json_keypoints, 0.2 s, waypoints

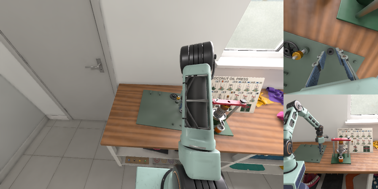R 539 -156 47, 0 0 -100, -88 -47 0, 42. Base. Camera 1 139 738, 70 4 -71, 6 -100 0
{"arm": {"points": [539.3, -156.1, 167.4, 566.0, -141.8, 47.3, 511.6, -170.7, 47.6]}, "base": [0.0, 0.0, 0.000]}

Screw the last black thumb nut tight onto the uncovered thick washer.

{"arm": {"points": [539.1, -156.1, 153.7, 565.9, -141.8, 33.6, 511.5, -170.7, 33.9]}, "base": [-0.1, -0.1, 0.000]}
